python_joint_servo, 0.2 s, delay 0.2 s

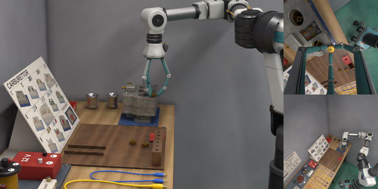R joints 83 127 -88 115 -88 84 84, 177 -572 126, 0 0 -100, 9 100 0, 30, tips 0 -22 199, 18 10 199, -18 10 199. Torso joints 393. Base. Camera 1109 966 644, -48 -83 -28, -87 49 2
arm.servo_j([1.449, 2.210, -1.527, 2.013, -1.527, 1.472, 1.459])
arm.gripper.move(0.030)
arm.move_thumb(0.000, -0.022, 0.199)
arm.move_index(0.018, 0.010, 0.199)
arm.move_middle(-0.018, 0.010, 0.199)
torso.move(0.393)
base.move(0.000, 0.000, 0.000)

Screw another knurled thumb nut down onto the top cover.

arm.servo_j([1.447, 2.211, -1.516, 2.014, -1.525, 1.482, 0.380])
arm.move_middle(-0.019, 0.011, 0.199)
torso.move(0.389)
